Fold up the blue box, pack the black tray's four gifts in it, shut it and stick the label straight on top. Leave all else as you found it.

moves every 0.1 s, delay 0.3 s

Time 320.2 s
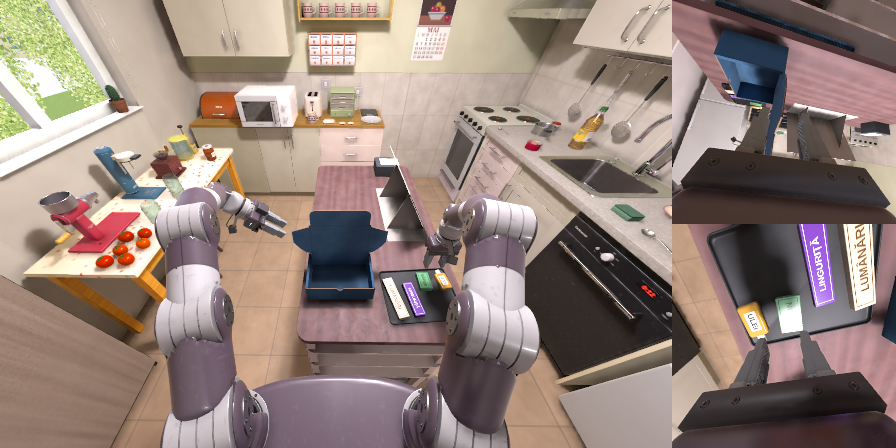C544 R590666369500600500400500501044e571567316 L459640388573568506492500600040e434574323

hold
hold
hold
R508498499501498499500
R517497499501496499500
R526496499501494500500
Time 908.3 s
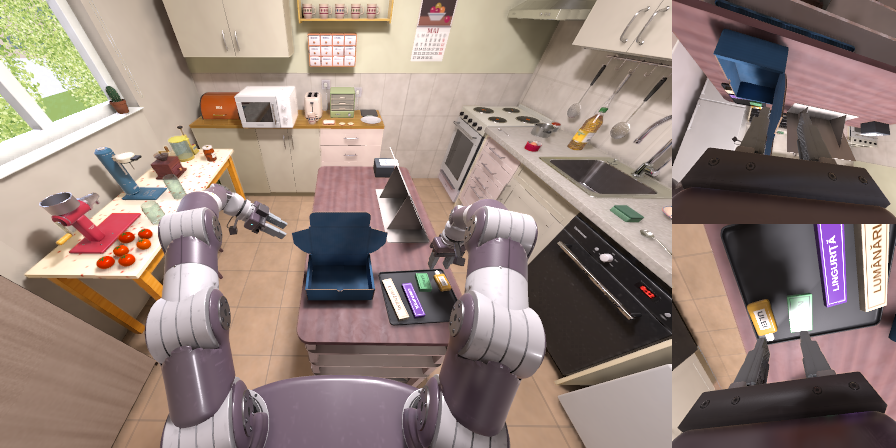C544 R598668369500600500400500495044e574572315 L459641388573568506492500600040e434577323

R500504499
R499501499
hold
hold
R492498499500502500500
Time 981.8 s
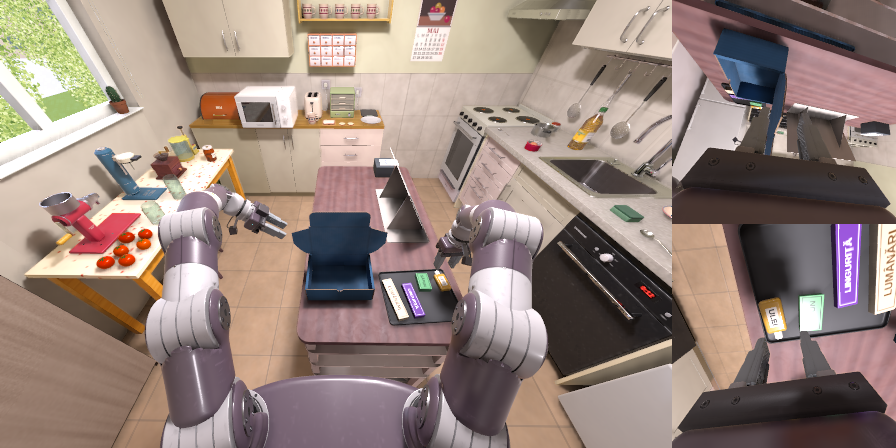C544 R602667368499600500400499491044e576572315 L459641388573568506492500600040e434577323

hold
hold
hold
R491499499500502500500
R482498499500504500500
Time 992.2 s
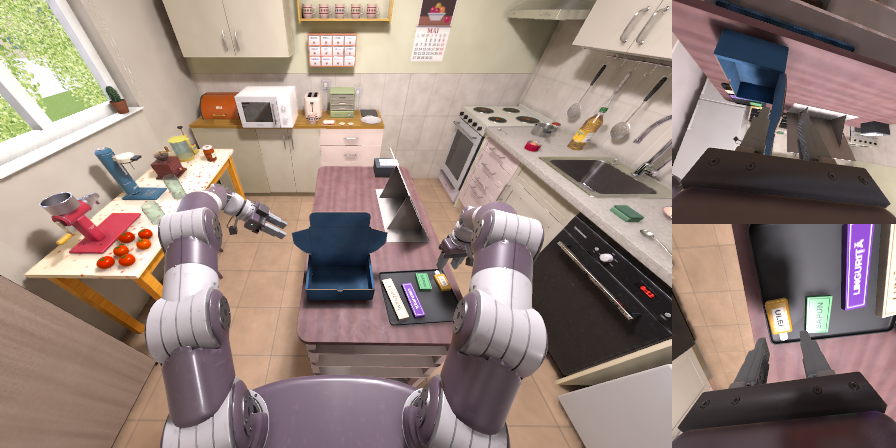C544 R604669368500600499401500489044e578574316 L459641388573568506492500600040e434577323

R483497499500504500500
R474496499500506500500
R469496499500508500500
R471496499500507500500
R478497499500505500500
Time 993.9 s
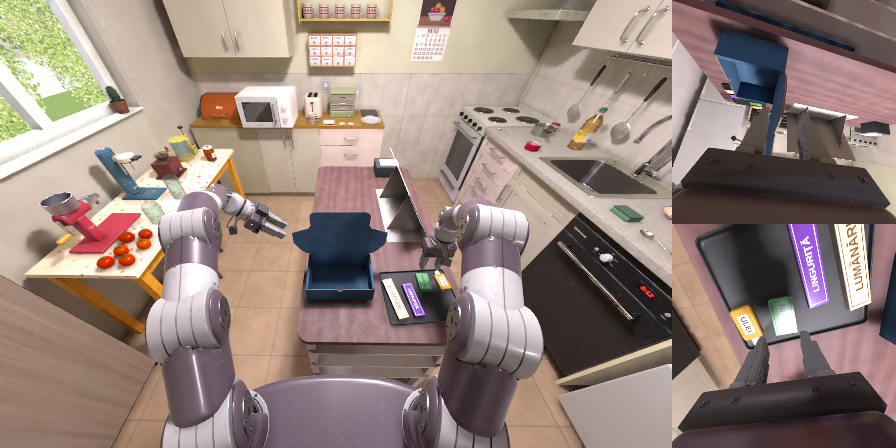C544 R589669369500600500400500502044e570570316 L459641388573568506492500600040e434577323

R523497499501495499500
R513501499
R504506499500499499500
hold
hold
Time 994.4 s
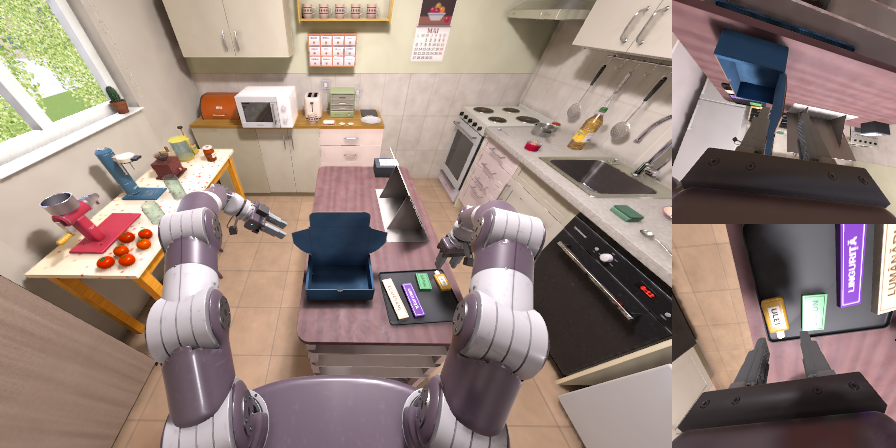C544 R603667369500600501400500490044e577572315 L459641388573568506492500600040e434577323

R499499499
hold
R498499499
R491498499500502500500
R483497499500504501500
R474496499499506501500
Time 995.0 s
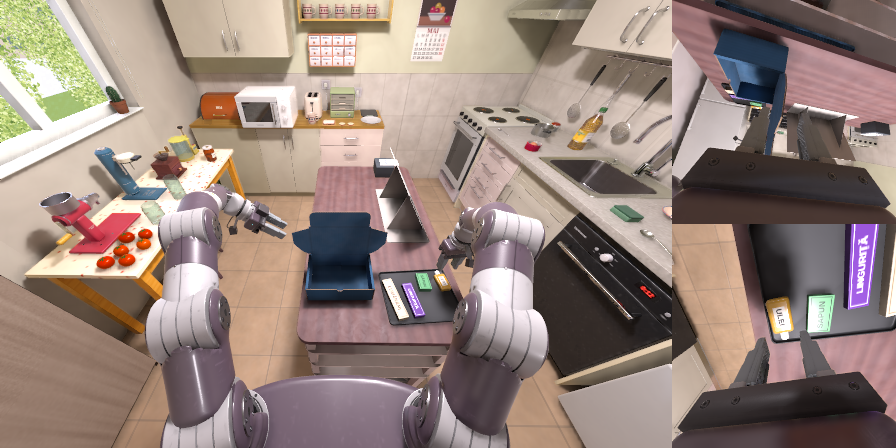C544 R604669369501600501401501489044e577573315 L459641388573568506492500600040e434577323

R468495499499507501500
R470495499499507500500
R477497498499506500500
R487501499
R496506499500501501500
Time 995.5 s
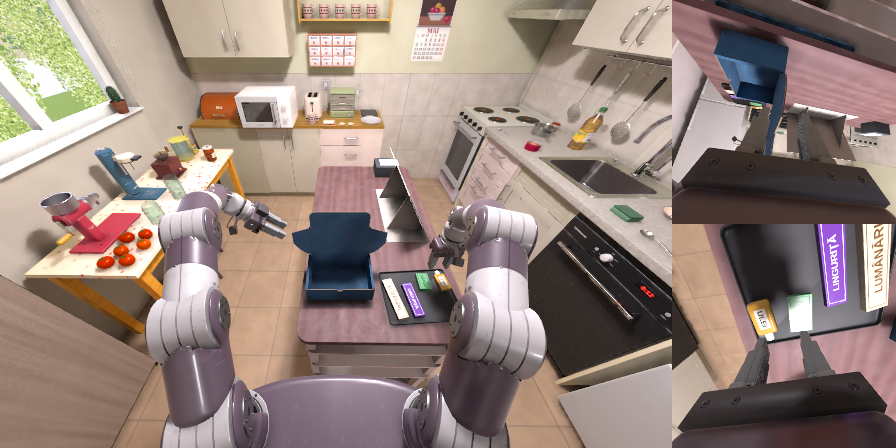C544 R594668369500600501400500497044e572570315 L459641388573568506492500600040e434577323

hold
hold
R500499499
hold
R501499499
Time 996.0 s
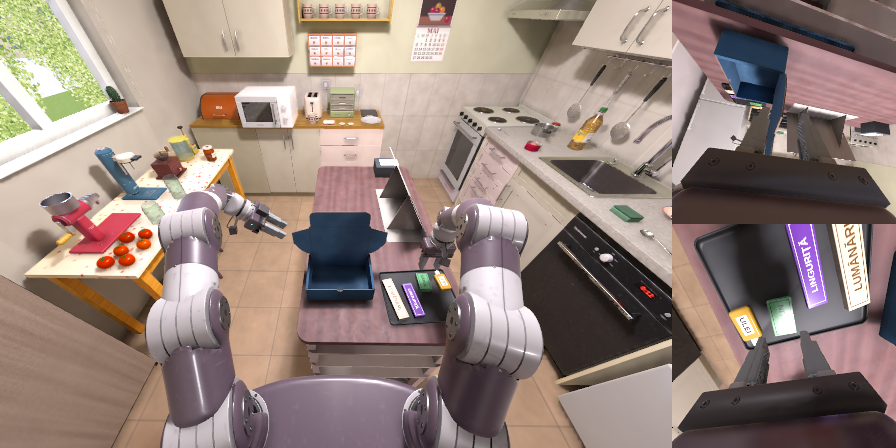C544 R588669369500600500400500503044e569570316 L459641388573568506492500600040e434577323

R508498499500498500500
R517497499501496500500
R526496499501494500500
R531495499501493499500
R530496499501493499500
R523497499501494499500
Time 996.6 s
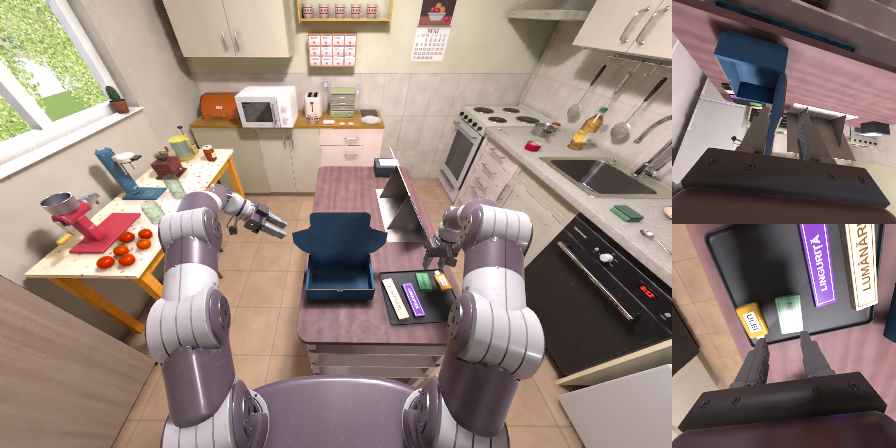C544 R593668369500600500400500499044e571570315 L459641388573568506492500600040e434577323

R512501499
R503505499
R500504499
hold
hold
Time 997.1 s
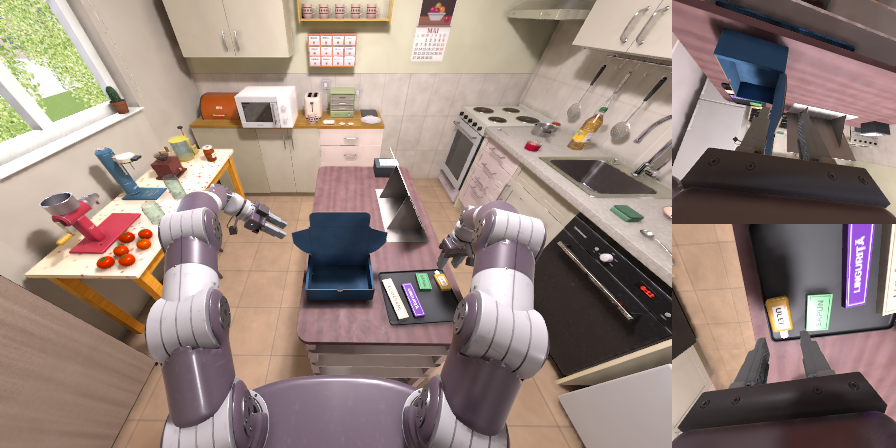C544 R604668369500600501401501489044e577573315 L459641388573568506492500600040e434577323

hold
R492498499500502500500
R483497499500504500500
R473496499499506500500
R468495498499507501500
R471495498499507501500
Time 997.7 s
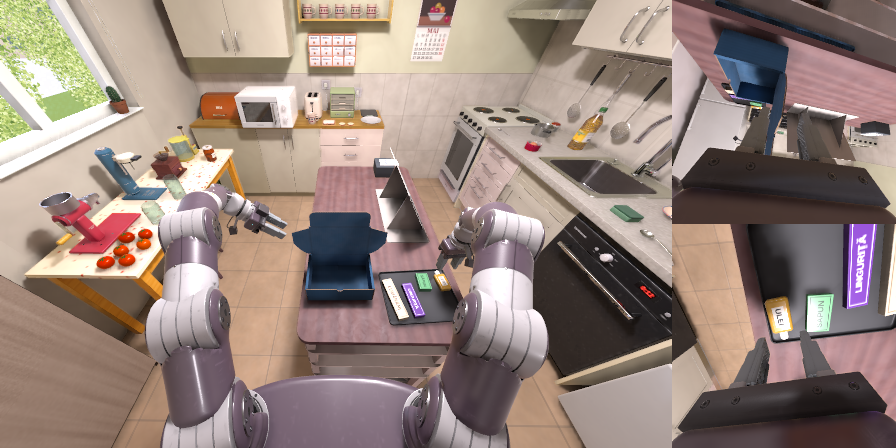C544 R603669369501600501400501491044e577573315 L459641388573568506492500600040e434577323

R477497498499505501500
R487502499500503501500
R496506499
hold
hold
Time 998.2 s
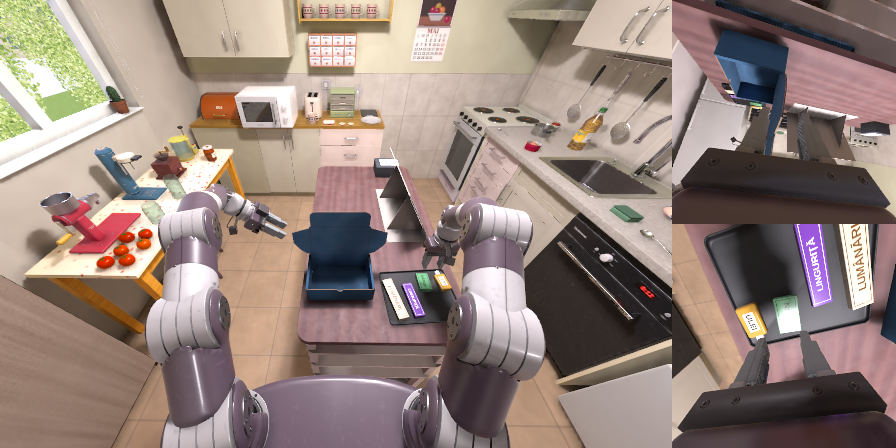C544 R589667369500600500400500502044e570569315 L459641388573568506492500600040e434577323

R500499499
hold
R501499499
R508498499500498500500
R517497499500496500500
R526496499501494499500
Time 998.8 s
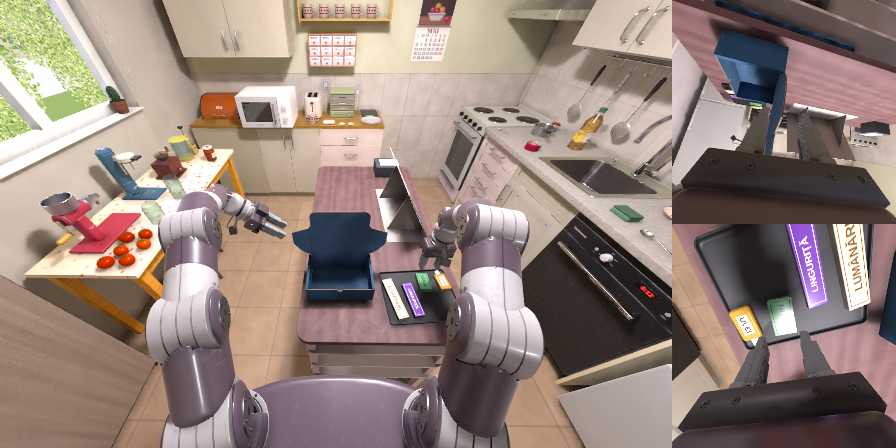C544 R588669369500600500400500503044e569570316 L459641388573568506492500600040e434577323

R531496499501492499500
R529496499501493499500
R523497499501495499500
R512501499
R503506499500499500500
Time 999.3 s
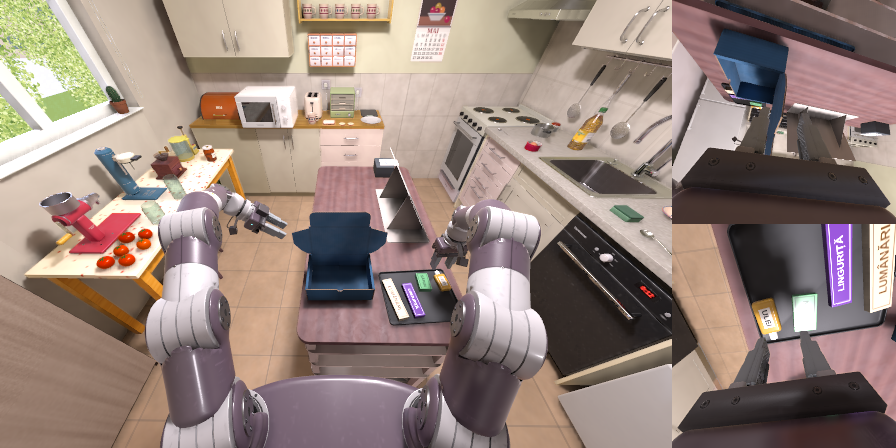C544 R600668369500600501400500493044e574571315 L459641388573568506492500600040e434577323

hold
hold
hold
R492498499500502500500
R483497499500504500500
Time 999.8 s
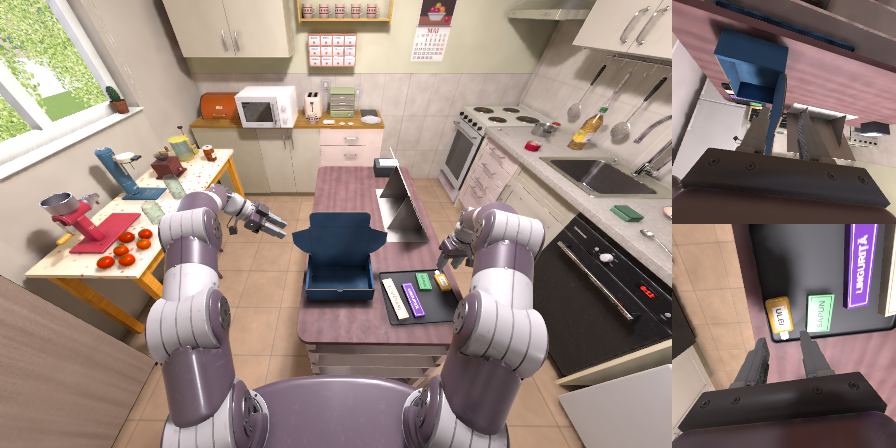C544 R604669369500600501401501489044e578573315 L459641388573568506492500600040e434577323

R473496499499506500500
R468495498499507501500
R470495498499507501500
R477497498499506501500
R488502499
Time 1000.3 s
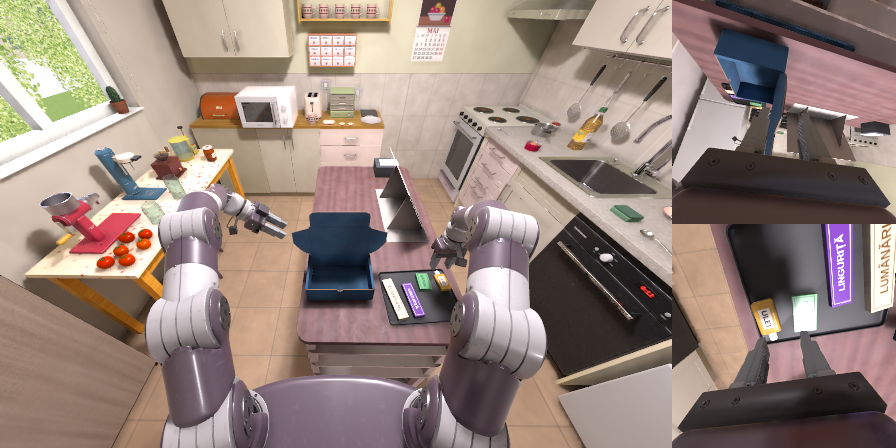C544 R596668369501600500400501496044e574571315 L459641388573568506492500600040e434577323

R496506499
hold
hold
R500499499
hold
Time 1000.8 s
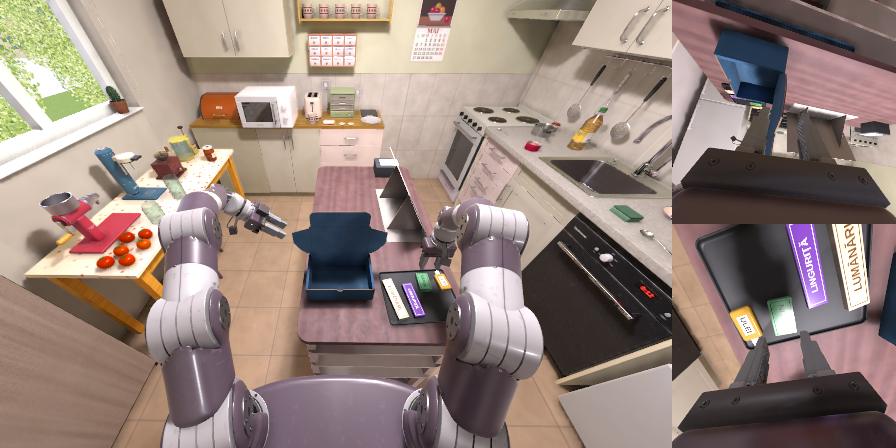C544 R588669369500600499400500503044e569570316 L459641388573568506492500600040e434577323

R501499499
R508498499500498500500
R517497499500496500500
R526496499500494500500
R531496499501492500500
R529496499501493499500
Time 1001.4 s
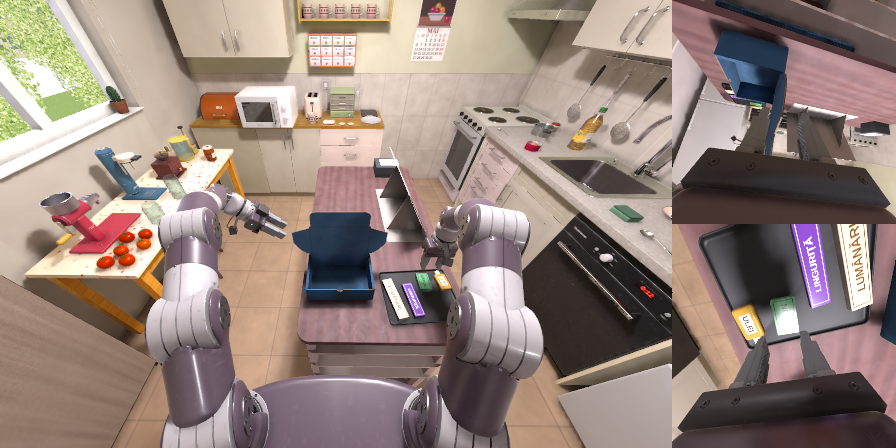C544 R590669369500600499400500501044e570570316 L459641388573568506492500600040e434577323

R523496498500495499500
R512501498500497500500
R504505499
R500505499
R499501499500500499500
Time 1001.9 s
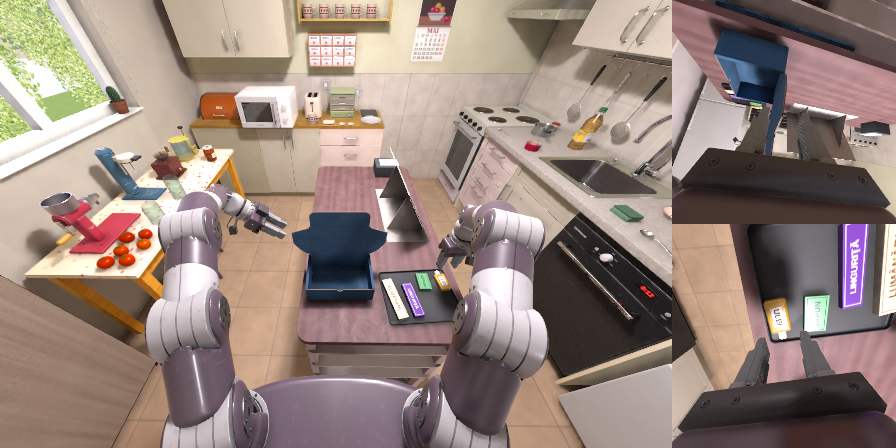C544 R604667368500600500401500489044e577573315 L459641388573568506492500600040e434577323

hold
hold
R492498499500502500500
R483497499500504500500
R473496499500506500500
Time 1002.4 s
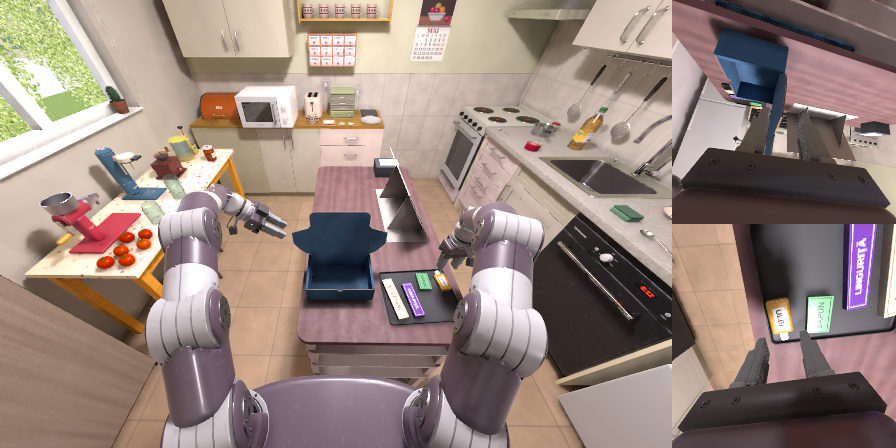C544 R604669368500600500401500489044e578574316 L459641388573568506492500600040e434577323

R468495499500508500500
R470495500500507500500
R477497499500505501500
R488502499500503501500
R496506499
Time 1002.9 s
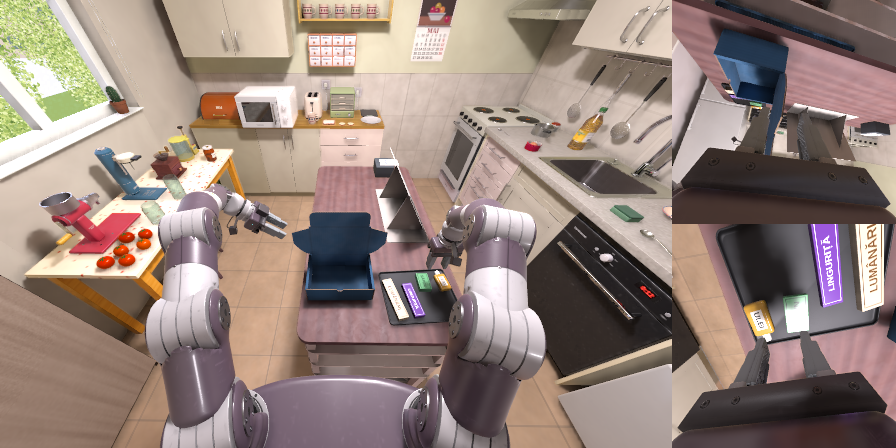C544 R593667369501600500400501499044e572570315 L459641388573568506492500600040e434577323

R500504499
hold
R500499499
hold
R501499499
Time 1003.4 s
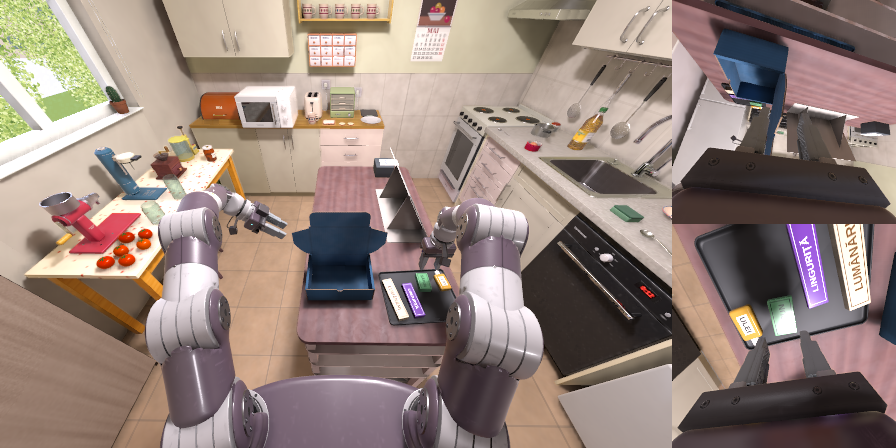C544 R588669369500600500400500503044e569570316 L459641388573568506492500600040e434577323

R508498499500498500500
R517497499500496500500
R526496499500494500500
R531496499500493500500
R529496498500493500500
R523497499500495499500
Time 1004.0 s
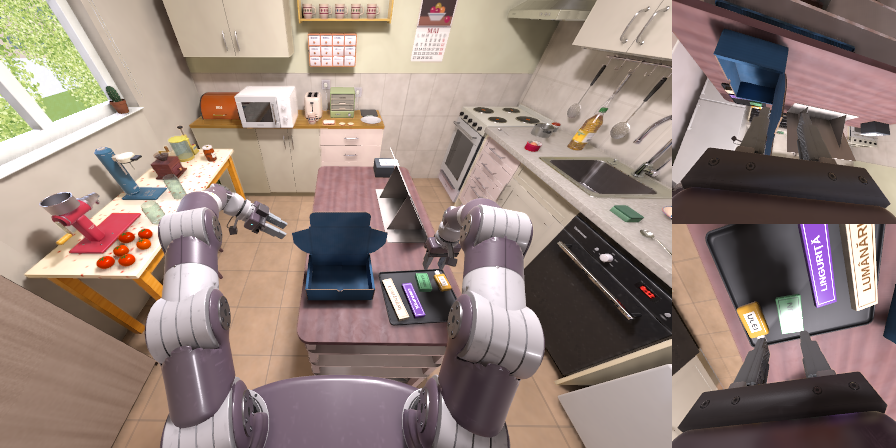C544 R593668369500600500400500498044e571571316 L459641388573568506492500600040e434577323

R512501499500497499500
R503505499
hold
R499501499
hold
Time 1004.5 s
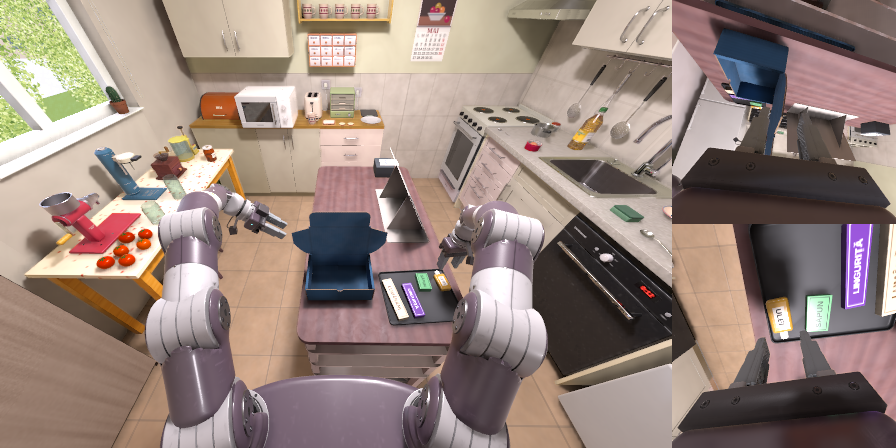C544 R604668369500600499401500489044e577573316 L459641388573568506492500600040e434577323

hold
R492498499501502500500
R483497499501504500500
R473495499500506500500
R468494499500508500500
R470495499500507500500
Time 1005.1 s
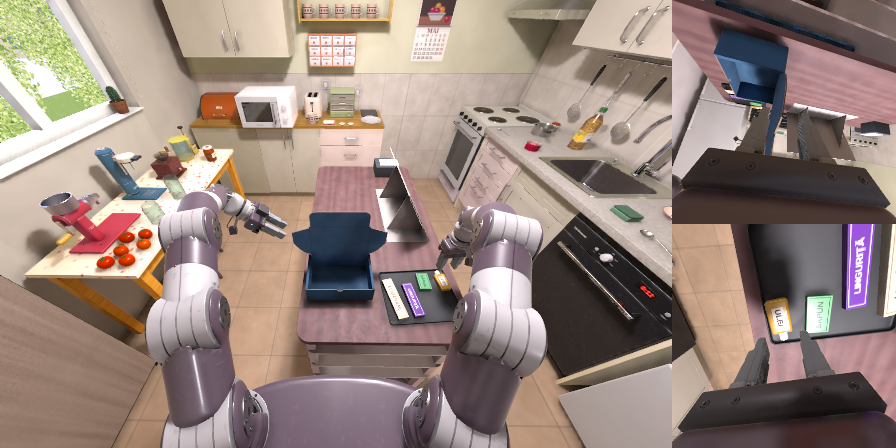C544 R603669369500600500400500490044e577573316 L459641388573568506492500600040e434577323

R477497498500505501500
R488502498500503501500
R496506499
hold
hold
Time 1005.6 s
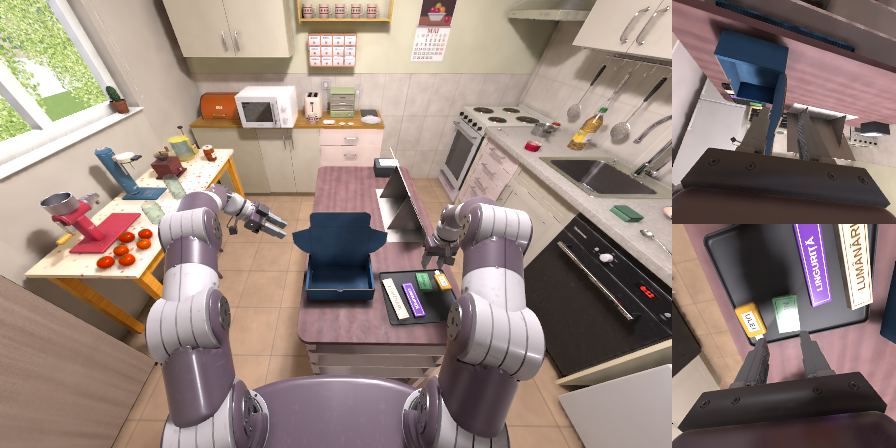C544 R589667369500600500400500502044e570569315 L459641388573568506492500600040e435577323

hold
R508498499500498500500
R518497499500496500500
R527497499501494500500
R531496499501492499500
